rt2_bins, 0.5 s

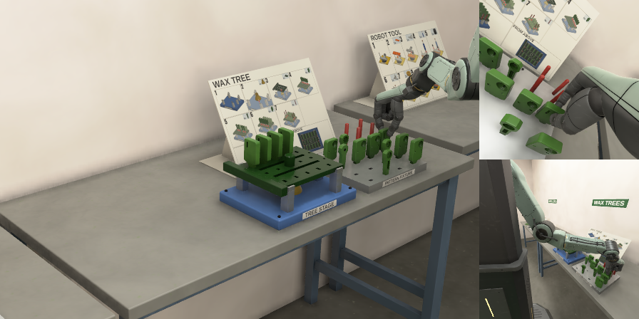R 23 -638 74, 2 -4 -100, 41 -91 5, 1, tips 20 41 148, 22 70 150, 8 52 86, -14 48 76. Base. Camera 1071 1332 863, -26 -89 -38, -96 28 2

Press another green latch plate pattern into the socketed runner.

0 138 132 195 128 128 102 255 128 128 128 128 128 128 128 128 122 128 129 124 128 128 128
